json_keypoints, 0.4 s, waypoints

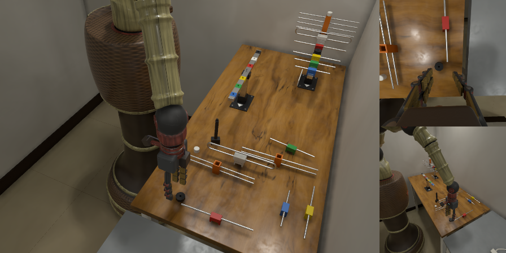R 573 -282 77, 0 0 -100, 38 -92 0, 56. Base. Camera 1010 -637 851, -53 51 -68, 69 72 0
{"arm": {"points": [573.3, -281.7, 197.5, 558.9, -246.9, 77.4, 587.8, -317.2, 77.6]}, "base": [0.0, 0.0, 0.000]}

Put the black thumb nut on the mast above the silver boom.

{"arm": {"points": [580.8, -265.3, 197.3, 580.7, -227.5, 77.2, 580.6, -303.6, 77.4]}, "base": [0.0, 0.1, 0.000]}
